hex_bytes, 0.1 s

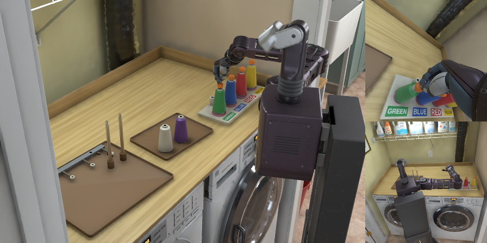R 146 888 1770, 0 100 1, -54 -1 84, 0, tips 13 37 102, 19 44 104, 5 43 103, -8 34 54, -18 33 49. Base. Camera 1054, 0 52 85, 100 0 0

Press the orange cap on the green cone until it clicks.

8007FC832800800800FFF7F679B82C80C82D80A80A825813800800800800800800800800800
